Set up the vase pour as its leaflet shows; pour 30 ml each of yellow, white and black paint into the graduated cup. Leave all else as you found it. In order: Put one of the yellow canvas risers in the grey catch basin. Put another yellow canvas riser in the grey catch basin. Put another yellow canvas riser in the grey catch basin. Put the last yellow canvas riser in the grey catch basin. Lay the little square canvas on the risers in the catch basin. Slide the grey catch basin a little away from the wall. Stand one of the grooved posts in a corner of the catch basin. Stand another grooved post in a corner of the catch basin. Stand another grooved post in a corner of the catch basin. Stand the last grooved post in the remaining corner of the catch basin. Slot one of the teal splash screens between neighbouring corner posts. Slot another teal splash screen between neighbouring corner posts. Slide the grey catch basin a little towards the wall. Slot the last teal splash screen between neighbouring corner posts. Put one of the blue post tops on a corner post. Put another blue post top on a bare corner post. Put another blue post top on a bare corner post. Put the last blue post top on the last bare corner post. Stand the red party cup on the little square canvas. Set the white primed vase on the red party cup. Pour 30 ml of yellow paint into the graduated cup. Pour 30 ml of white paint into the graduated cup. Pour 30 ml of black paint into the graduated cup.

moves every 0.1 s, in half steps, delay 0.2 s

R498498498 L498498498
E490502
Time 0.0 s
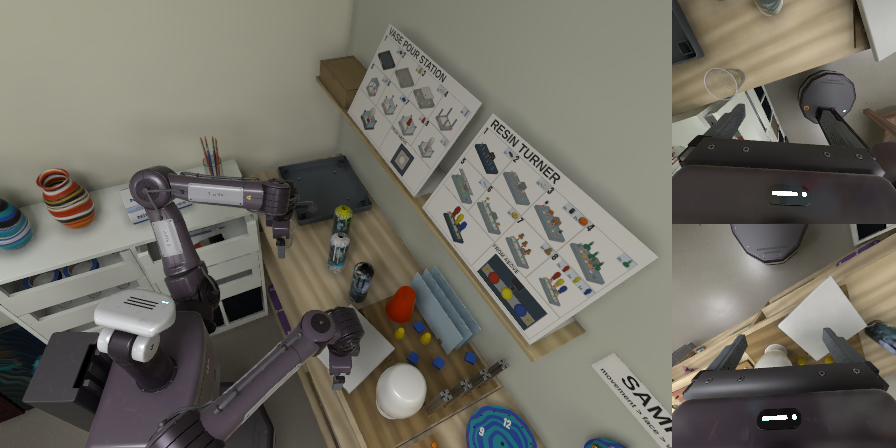C551 R525740332500600500495500600110e463663271 L483739424500600500505500400110e409673410

E465505
E432510
E405515
E393517
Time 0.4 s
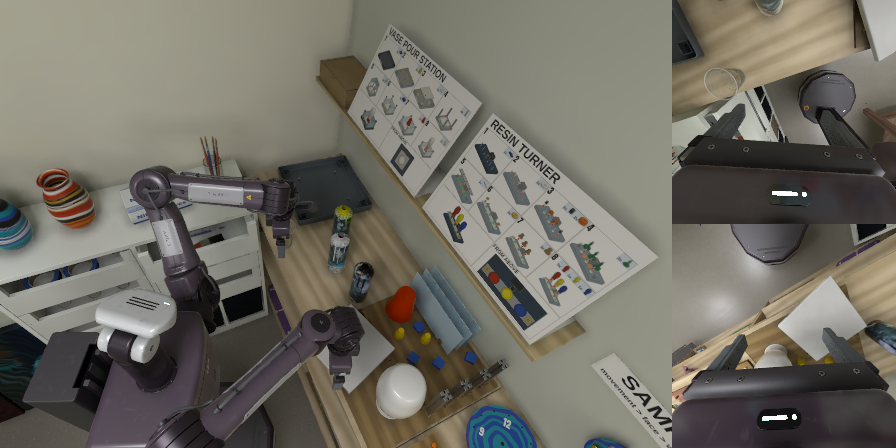C551 R525740332500600500495500600110e463663272 L483739424500600500505500400110e409673410

E401515
E427511
hold
hold
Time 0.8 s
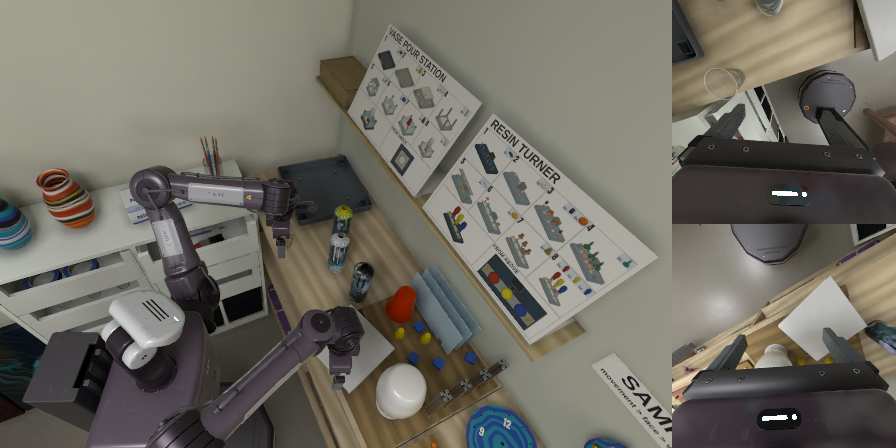C551 R525740332500600500495500600110e463663272 L483739424500600500505500400110e409673410

hold
hold
hold
hold
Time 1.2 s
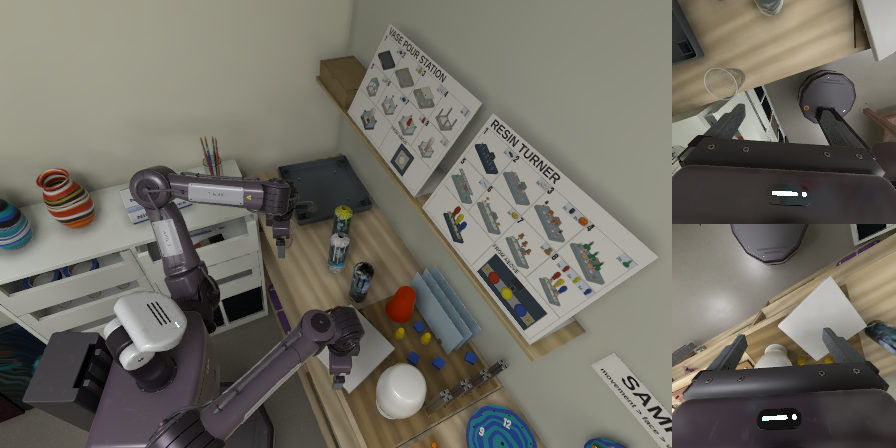C551 R525740332500600500495500600110e463663272 L483739424500600500505500400110e409673410

hold
E501491
E503468
E505439
E506418
E506417
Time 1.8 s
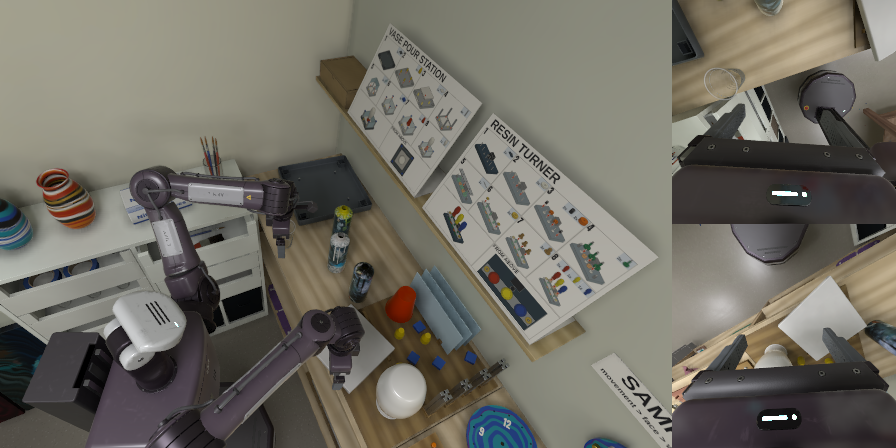C551 R525740332500600500495500600110e463663272 L483739424500600500505500400110e409673410

E504437
hold
hold
hold
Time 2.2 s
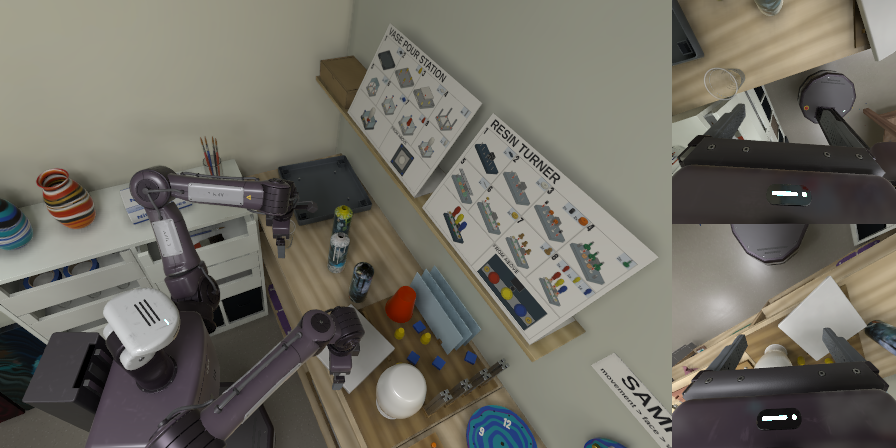C551 R525740332500600500495500600110e463663272 L483739424500600500505500400110e409673410

hold
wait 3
R497498497 L497496497
R497492497e503494503 L497490497e504492501
R497482497e503484503 L497482497e503482503
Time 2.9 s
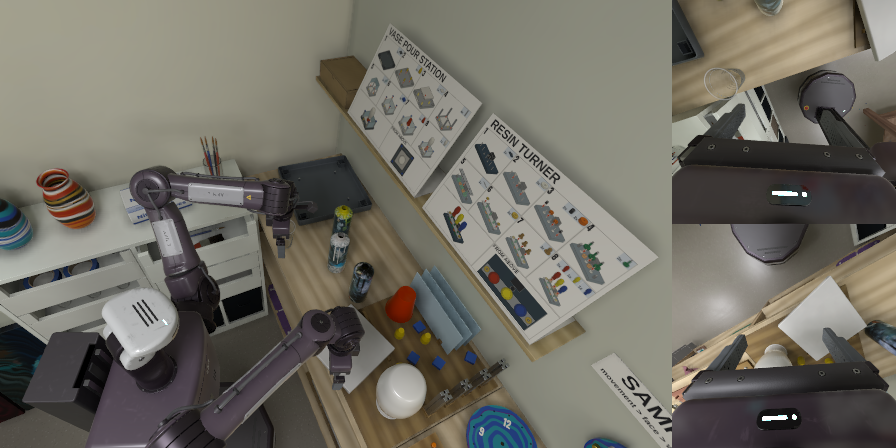C551 R525740332500600500495500600110e463663272 L483739424500600500505500400110e409673410

R497474497e503476503 L497474497e503474503
R497466497e503468503 L497466497e503468503
R499460499e503462503 L499460499e504460501
R499454499e501460504 L499454499e506456500
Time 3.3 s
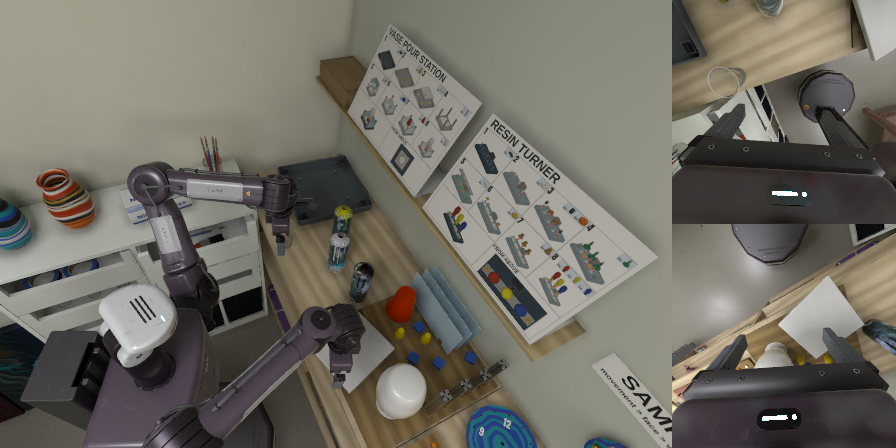C551 R525736332500600500495500600110e463660272 L483735424500600500505500400110e409670410

R497448497e499460504 L497446497e506454494
R497450497e500460503 L499448496e506456494
R499456496e503462503 L499456496e504458501
R497460497e503462503 L499460499e503460503
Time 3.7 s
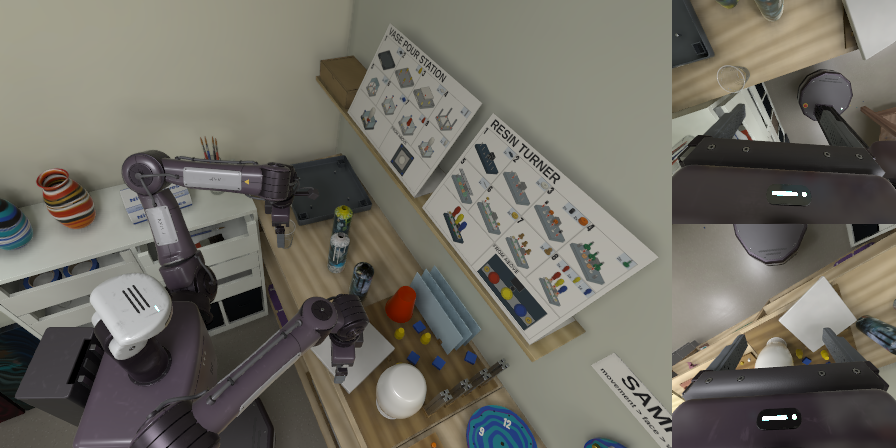C551 R525725332500600500496500600110e463651272 L483724424500600500505500400110e409660410

R499460499e503462503 L499460499e503460503
R499458499e503462503 L497458497e504460501
R497460497e503462503 L497460497e503460503
R497460497e503462503 L497458497e503460500
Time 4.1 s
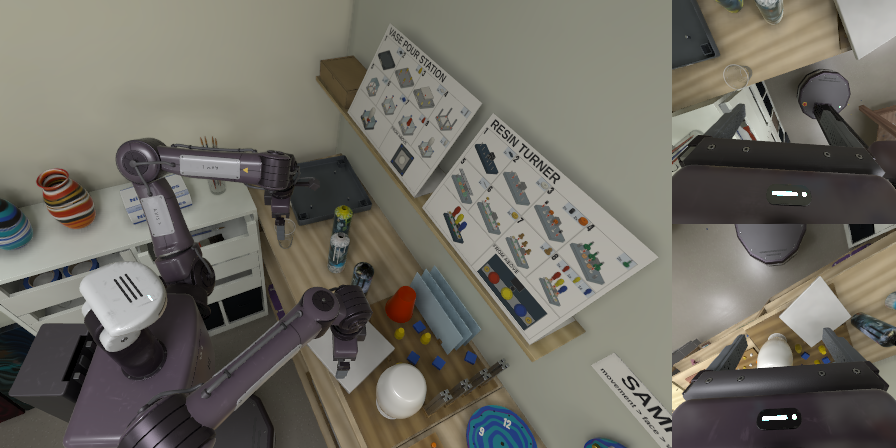C551 R525716332500600500496500600110e463642272 L483715424500600500505500400110e409651409

R497460497e503462503 L497458497e504460501
R497460497e503462503 L497460497e503460503
R497458497e503460503 L499458499e504460501
R497458497e503462503 L499458499e504460501
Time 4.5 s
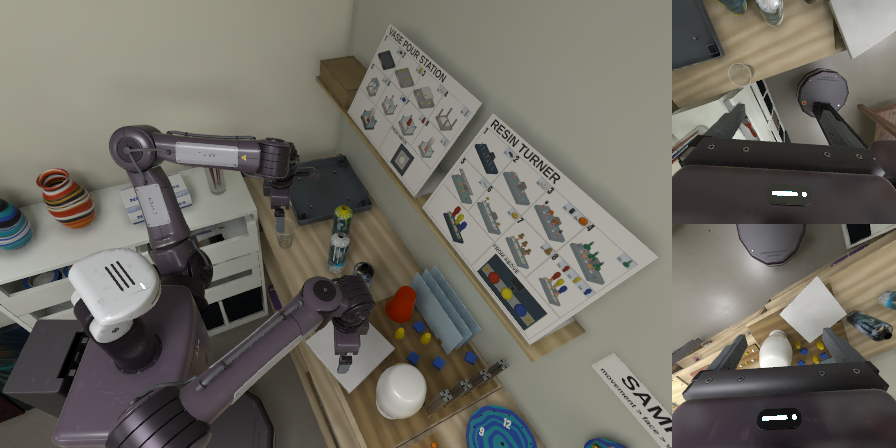C551 R525707332500600500496500600110e463633272 L483706424500600500505500400110e409642409

R497460497e503462503 L497460497e503460503
R497458497e501462504 L497458497e504460501
R497460497e501462504 L497458497e504460501
R497458497e503462503 L497458497e503460500
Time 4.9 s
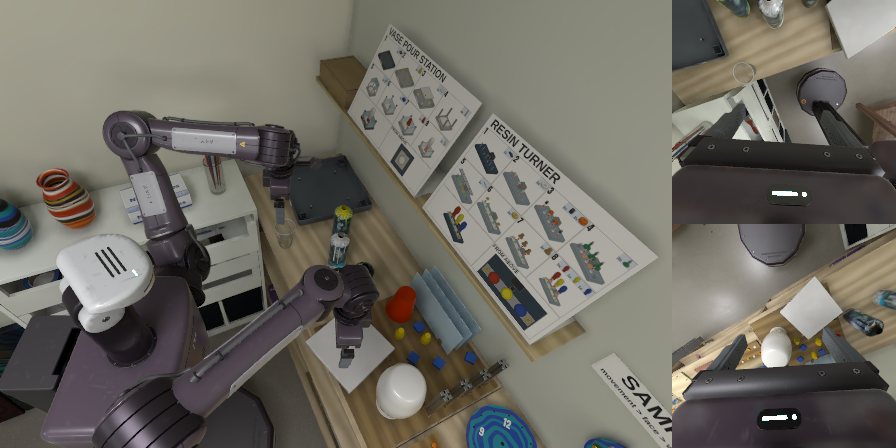C551 R525698332500600500495500600110e463624272 L483697424500600500505500400110e409633410

R497460497e504462504 L497460497e503460503
R499460499e504462504 L497460497e503460503
R499460499e504462504 L497458497e504458501
R497458497e503462503 L497458497e504458501
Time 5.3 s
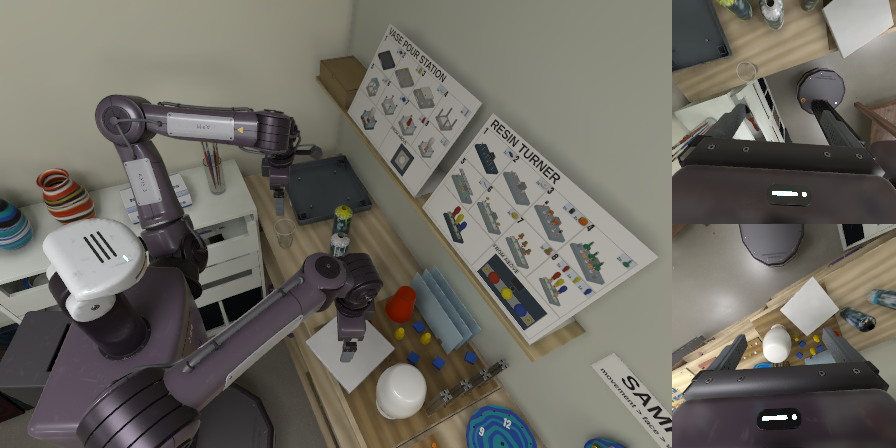C551 R525689332500600500495500600110e463615272 L483688424500600500505500400110e409624409

R497456497e503462503 L497458497e504458501
R497456497e501462504 L497456497e504458501
R497458497e501462504 L497458497e504458501
R496460496e503462503 L497458497e504460501
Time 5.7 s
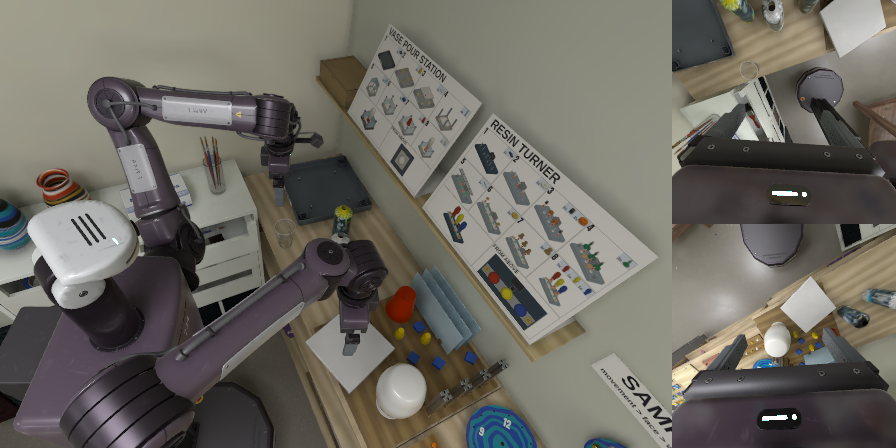C551 R525680332500600500496500600110e463606272 L483679424500600500505500400110e409615409

R497462497e503462503 L497460497e504460501
R497462497e504462504 L497460497e503460503
R499464496e506462503 L497464497e503462506
R497468497e507462501 L497470497e503464509
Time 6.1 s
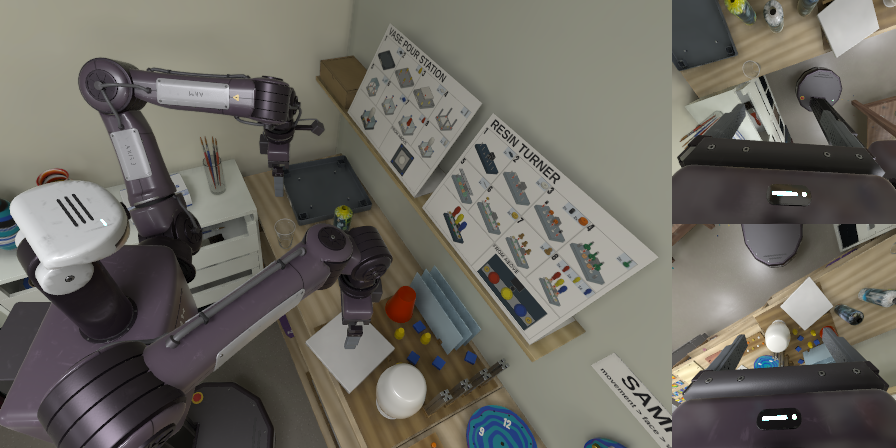C551 R525671332500600500495500600110e463597272 L483670424500600500505500400110e409606409

R497478497e506472503 L497478497e504474507
R497486497e504488504 L497486497e504486504
hold
hold
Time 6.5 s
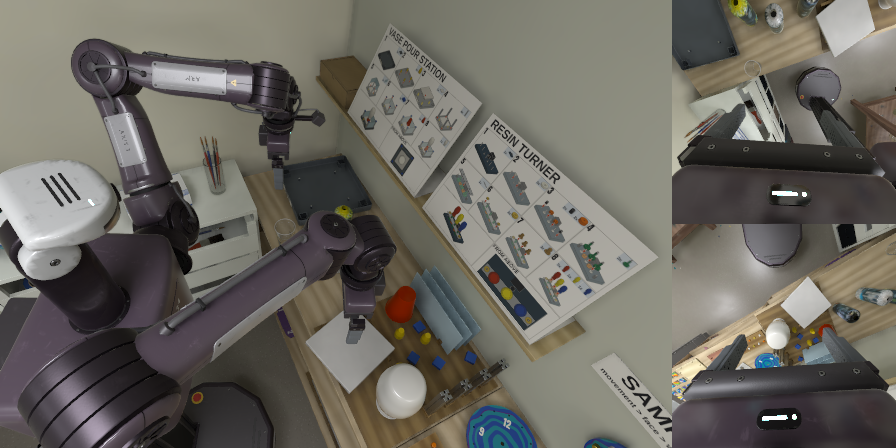C551 R525665332500600500496500600110e463589271 L483665424500600500505500400110e409599411

R499500496 L500500497501500499500
R500516489503502500500 L511516497503498489500
R503536477507506499500 L525540497506498477500
R507560465510510499500 L545566506509496466500
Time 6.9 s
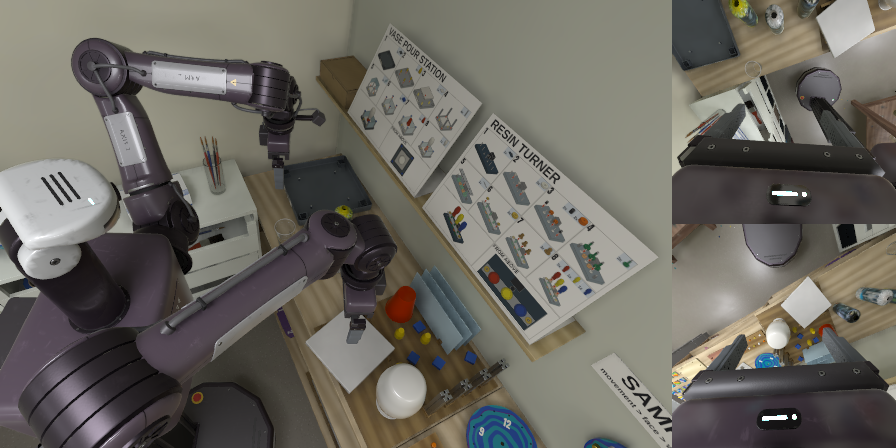C551 R525666332500600500496500600110e463588271 L484665424501600501505501400110e409598411

R512578455513514499500 L564584513510496459500
R516590451514514500500 L575590519509496458500e484578555
R517590449516514502500 L578590525509496458500e493564541
R513578453513514502500 L576590529510496462500e507552535
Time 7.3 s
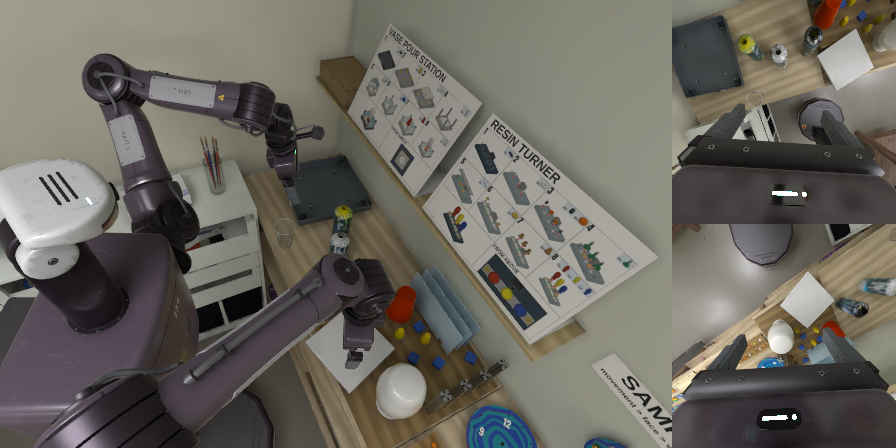C551 R528681324501600508504492600110e469590262 L496682427527596507508505400110e402613423

R509562463510510499500 L575588533509496466500e522542534
R503544475507506499500 L573586540509496472500
R500526483506506500500 L572584544509496477500
R500512492 L573582549507498482500
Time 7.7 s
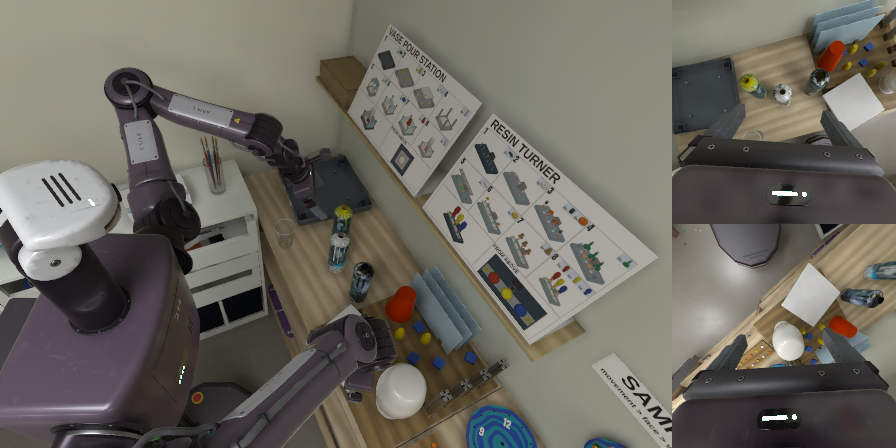C551 R531697315501598517513483598110e478594252 L514702434551585513513508401110e404625432

L575580550507498487500
L574580550507498493500
L573578549506498494500
L565568543506498494500
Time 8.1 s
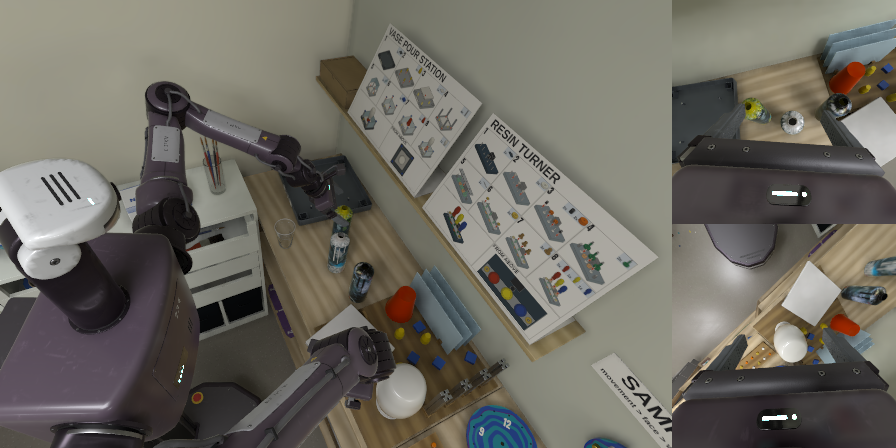C551 R532700314502598519515481597110e480596249 L531720444561578518516511402110e417637440

L552556536506500494500
L535538527
L518524519504500499500
L506512509
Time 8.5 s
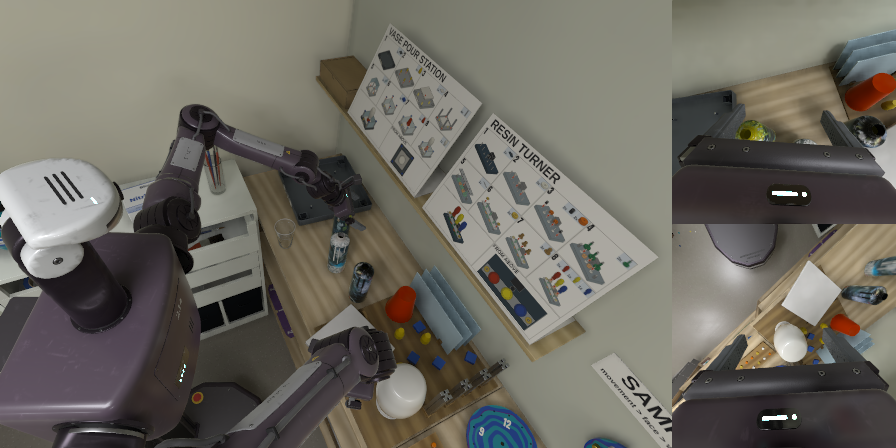C551 R532700314501598519515481597110e479596249 L545734453563574521517513402110e429653444

hold
hold
hold
hold
L499496499
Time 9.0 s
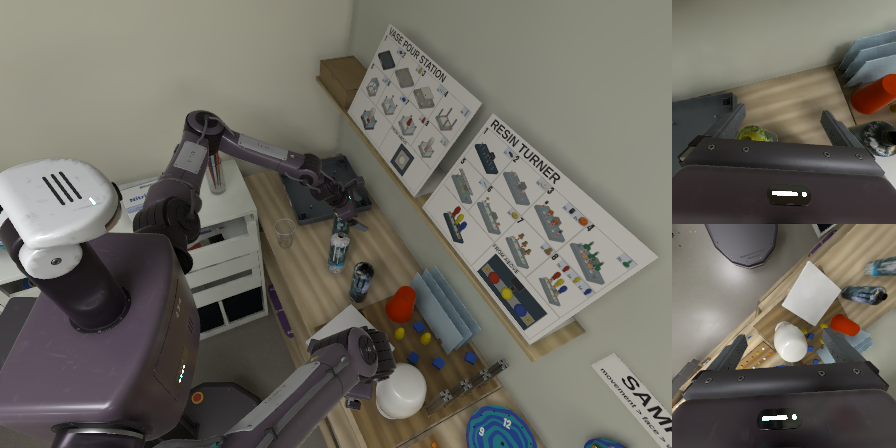C551 R532700314501598519515481597110e479596249 L547737455564574522517514402110e432657444

R496498496 L497494497
hold
hold
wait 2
R497498497
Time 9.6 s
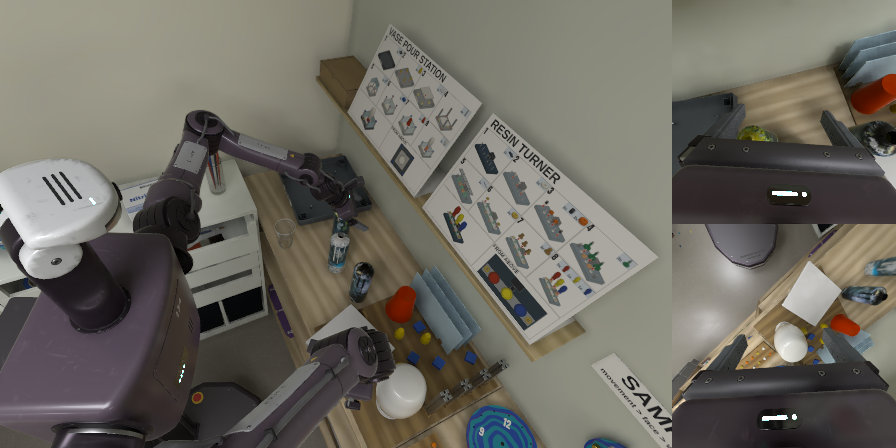C551 R531700314501598519515481597110e479596249 L547736455564574522517514402110e432657444

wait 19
L496496499e506506500
Le506508500
Le504506499
Le506506500
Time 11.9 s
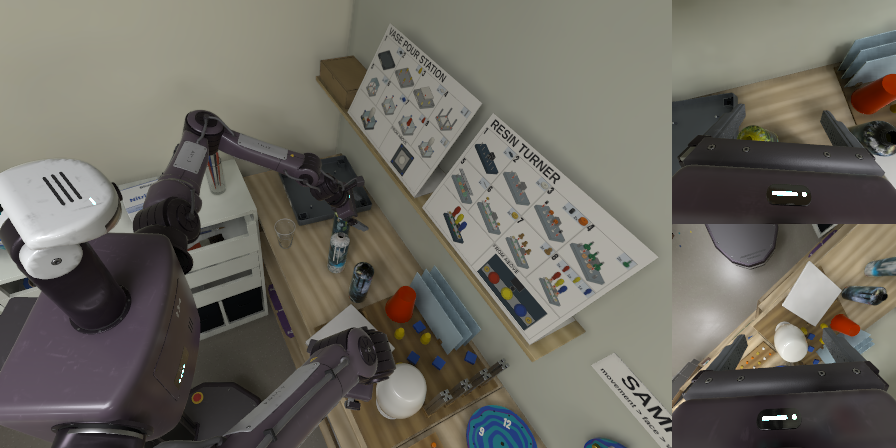C551 R531700314501598519515481597110e479596249 L547736455563574522517514402110e432657444

Le506506500
Le504506499
Le506508500
Le504506499
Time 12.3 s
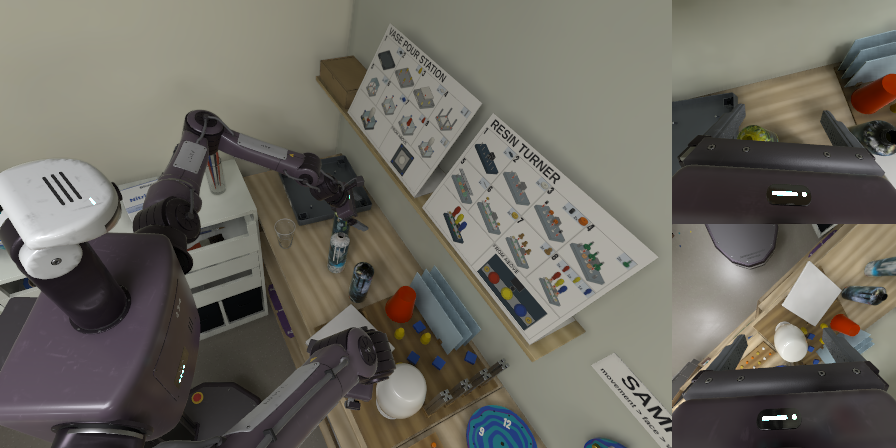C551 R531700314501598519515481597110e479596249 L547736455564574522517514402110e431657444

Le504506499
Le506506500
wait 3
Re500498514
hold
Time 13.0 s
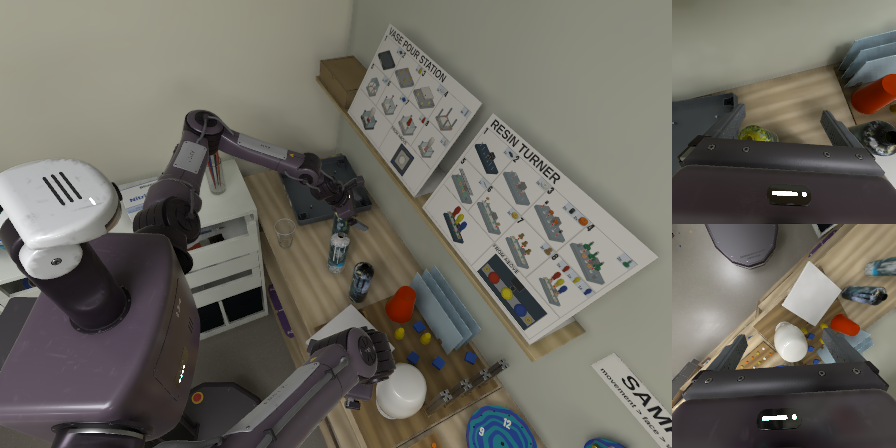C551 R531700314501598519515481597110e479596249 L547736455564574522517514402110e431657444

R497498497e497498514 L497498497
hold
hold
hold
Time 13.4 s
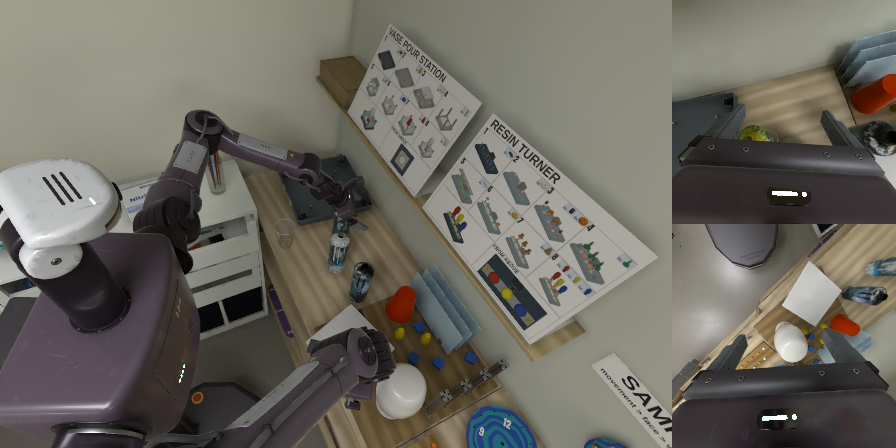C551 R531700314501598519515481597110e478595251 L547736455564574522517514402110e431657444

R499502490503512500500e513510487 L503500475490496493500
R500508486504524501500e522518465 L510504445482494484500
R500512477507540501500e530532445 L515508415472490474500
R500516472510552502500e533544428 L519506394462488467500
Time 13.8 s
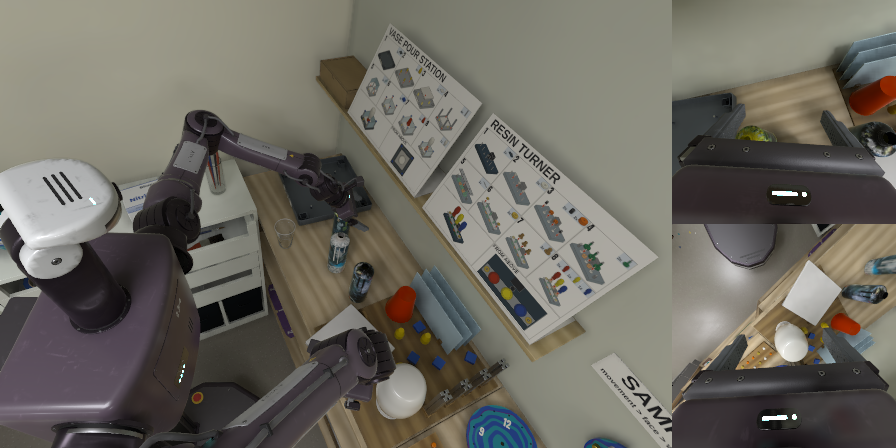C551 R531700314502598519519481596110e478595249 L547737453565573520518511402110e431657444

R502518467511556500500e533556423 L517496386456490464500
R503518466511556500500e528560425 L510486384454492464500
R503518466513558502500e520560429 L502476388452494466500
R505516468516558502500e512556438 L497466391454496464500
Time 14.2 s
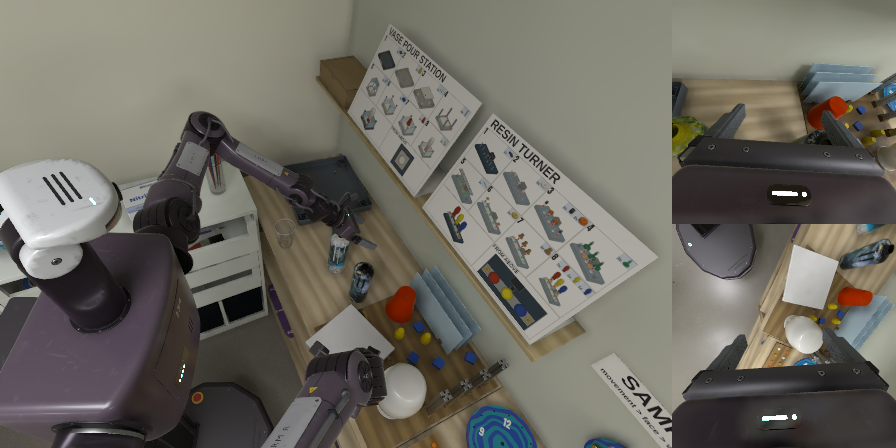C551 R532704308509597524551475582110e484604233 L552738432579561508525480405110e432658444

R505516468517556503500 L491458394452498463500
R505518465517556503500 L487452395451498464500
R506518463517556503500 L484448398452500466500
R509516463520556503500 L478448401451502467500
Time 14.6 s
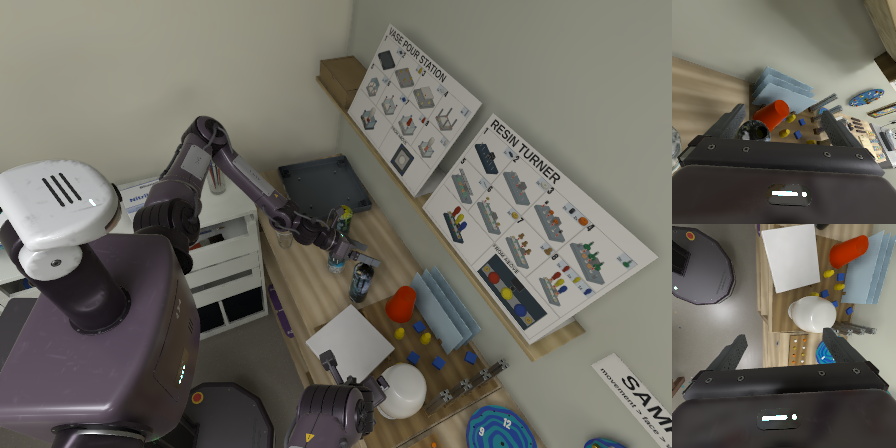C551 R534708301519594529582468548110e486616218 L552731408592538493518441421110e432662444

R509516463520556503500 L471448408448502470500
R507516462520556503500e488548456 L463446413448504473500
R507516462520556503500 L451448425448506478500
R507518459521554502500e482548462 L443450436446510483500
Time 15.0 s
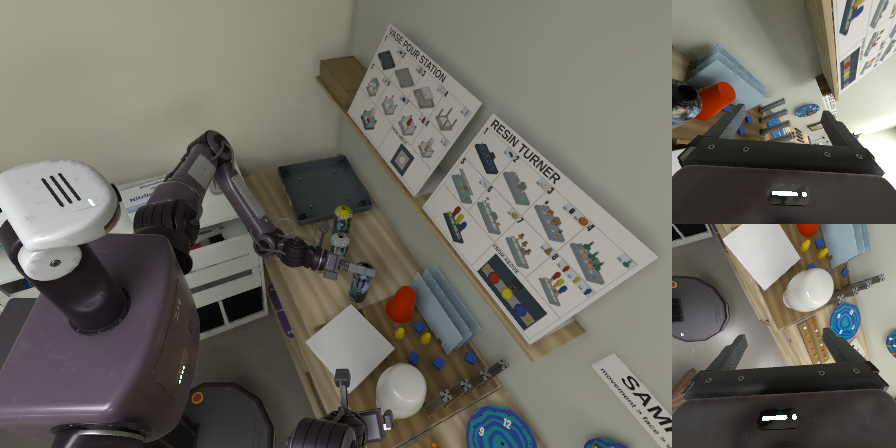C551 R536712293530590531594467504110e483623208 L547720386598510483500413450110e434672443

R507518459521554502500e479552459 L441456449451512487500
R506518458521556502500 L445464461459510493500
R506520455521554502500 L461472474470508495500
R508522453524554502500 L473482484482506496500
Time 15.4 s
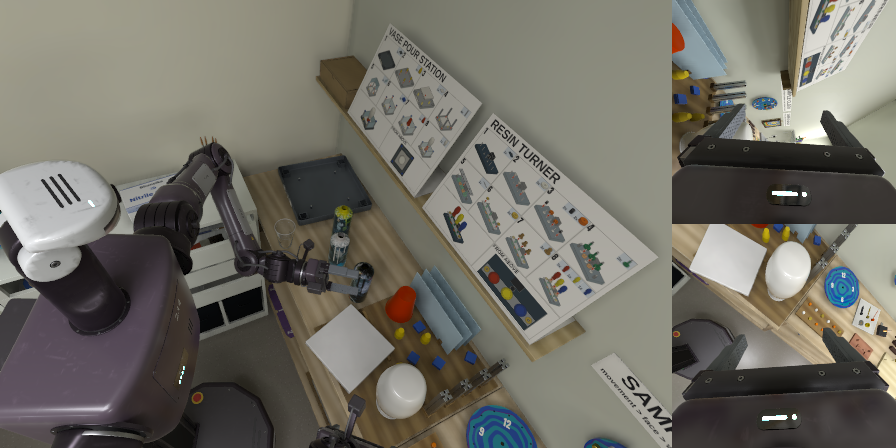C551 R538716285542586530587472460110e479635199 L536710372597489478486402488110e434679441

R506522452527552502500 L486492491492504497500
R505522451527550502500
R503522452523546500500e461540474 L499498499
R502518459520538500500
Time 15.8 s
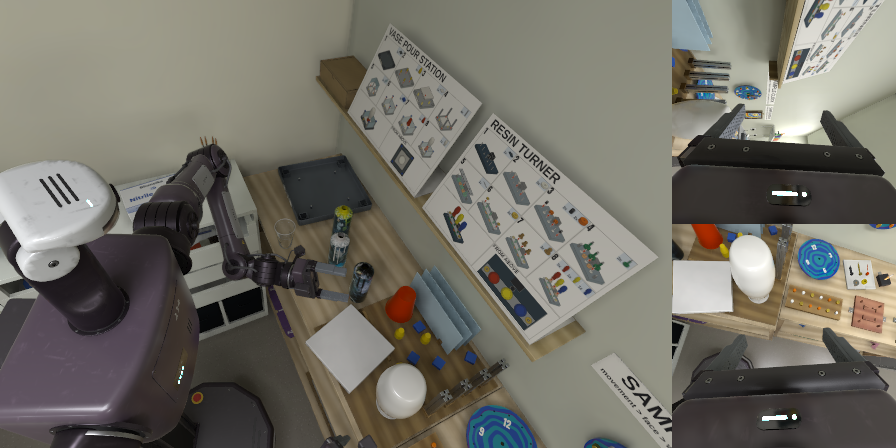C551 R540721274552581526563485424110e471643192 L529706368595483475484401505110e432680441

R502512470516528499500
R500508483510518499500
R499504493
R499500499500502500500
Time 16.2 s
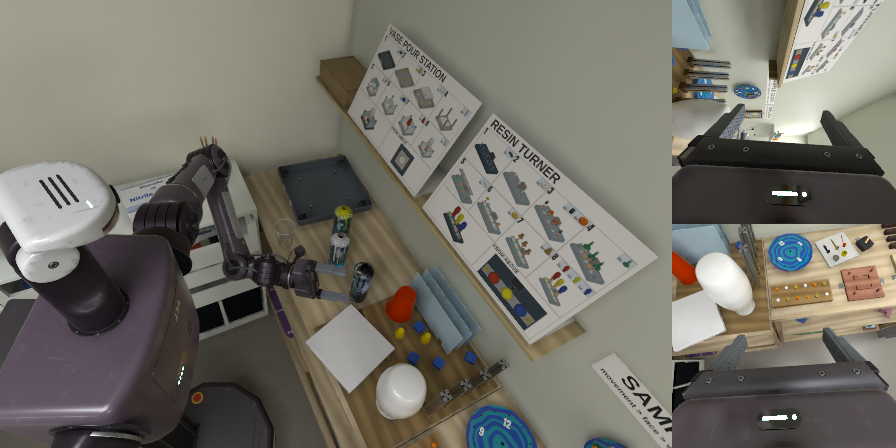C551 R541725265559577522537498407110e463650187 L529706368595483475484401505110e432680441

hold
R497498500
hold
hold
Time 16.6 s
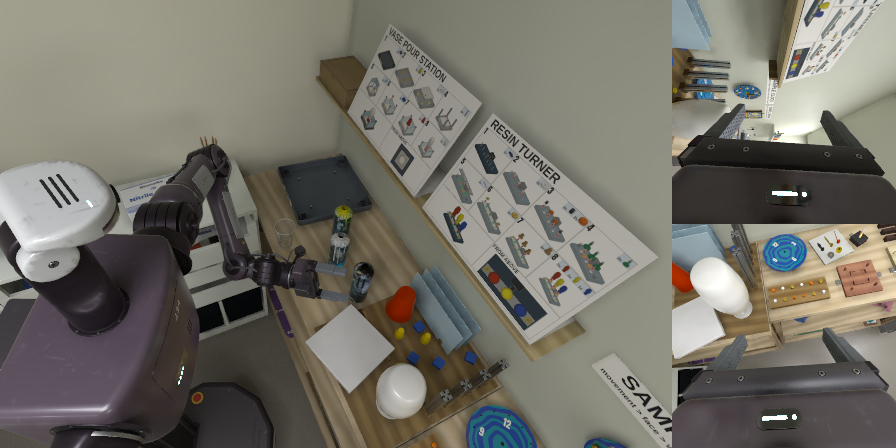C551 R541726264560577521534500406110e462651187 L530706368595483475484401505110e432680441

R497498500 L496500499
R497498503
hold
hold
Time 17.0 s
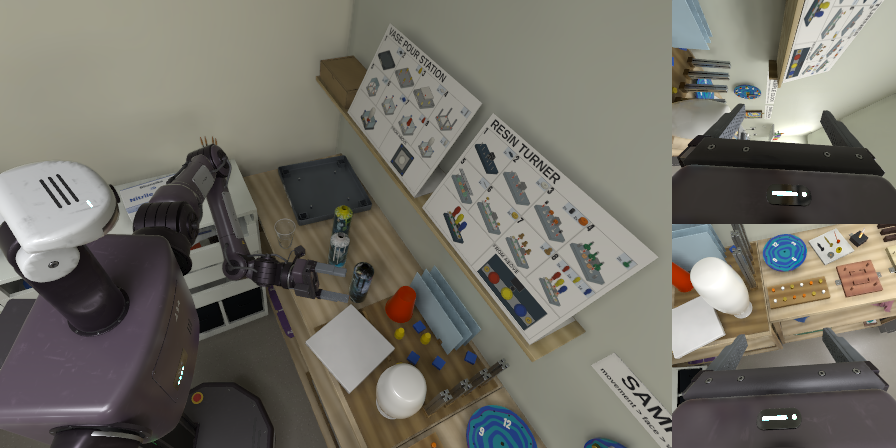C551 R541726264560577521534500406110e462651187 L529706368595483475484401505110e432680441

hold
B501501502
B503503509
B506506520
B509510530
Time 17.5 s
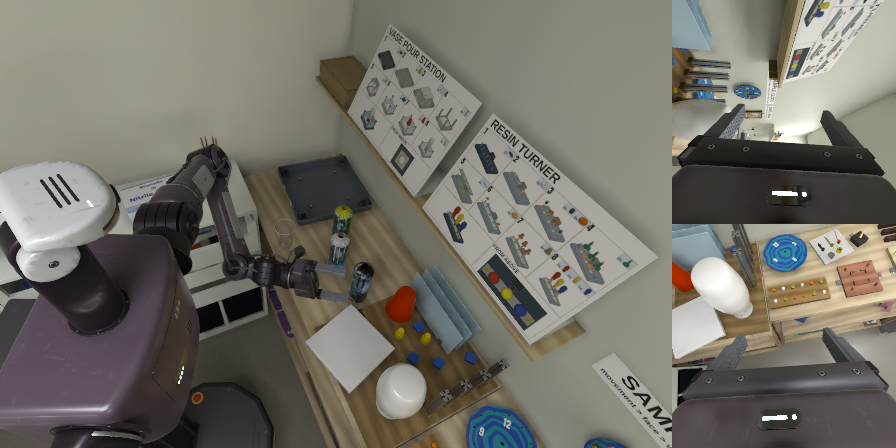C551 R541726265560577522534500406110e463651187 L529706368595483475484401505110e432680441

R500498506500500500500 B512514539
R500498506 B515517548
B517519556
B519521562
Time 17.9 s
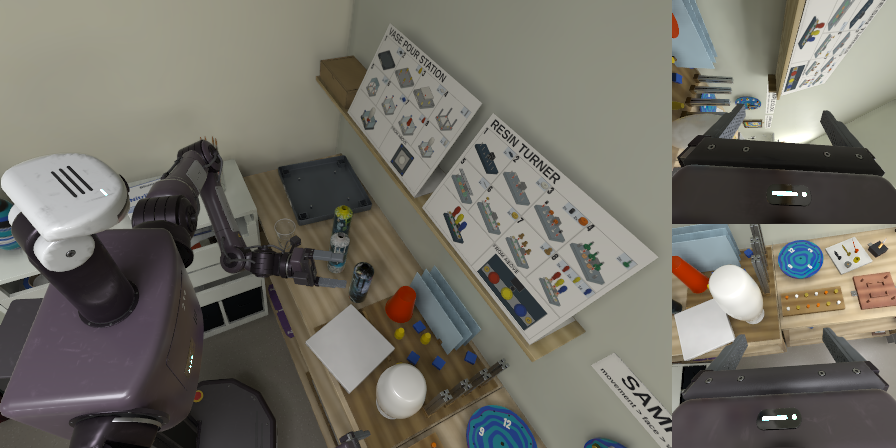C551 R549726280558577527542500409110e477651196 L528706381597483484483401503110e425680446

B520523568
B521525573
B522526576
B523527577
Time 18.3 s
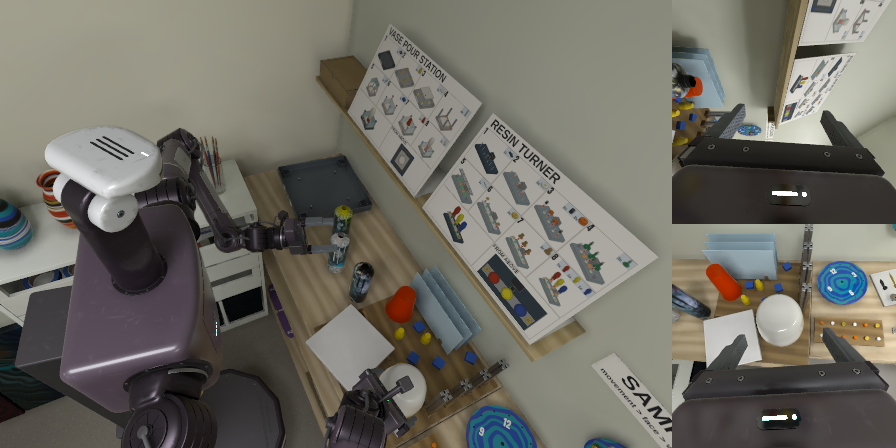C551 R560726316552577537558500419110e505651219 L520706412599483502483401500110e407680455

B523528578
B523527577
B522526575
B520524571
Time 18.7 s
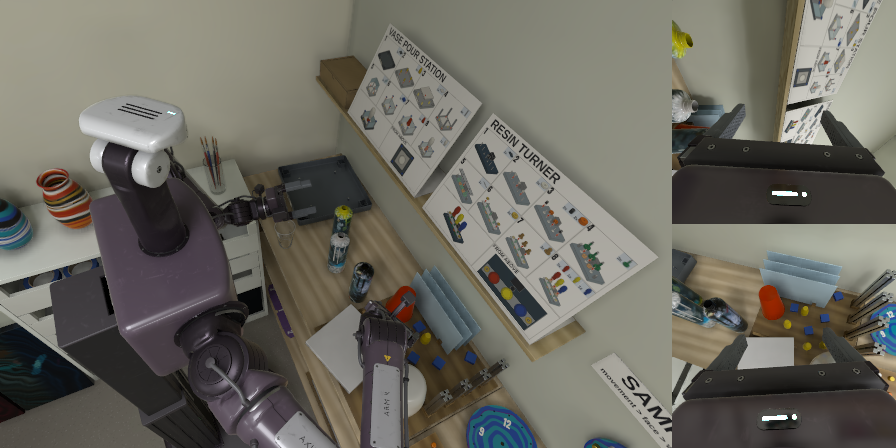C551 R564726363541577549576500435110e534651256 L502706446595483526484401496110e382680462

B519523566
B518520560
B516518553
B513515544
